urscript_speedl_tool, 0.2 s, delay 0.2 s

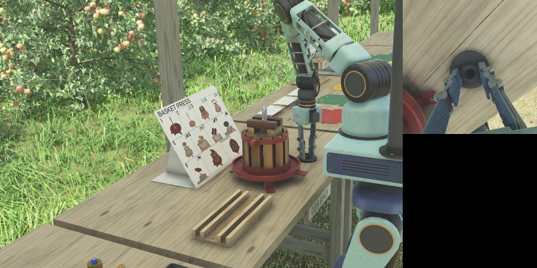R 361 679 1793, 0 100 0, 87 0 49, 33. Base. Camera 1509, -2 31 95, 100 6 0

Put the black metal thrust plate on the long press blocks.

speedl(in_tool([-0.003, -0.004, -0.105, 0.00, 0.00, 0.00]), a=5)
rq_move(255)
set_base([0.000, 0.000, 0.00])
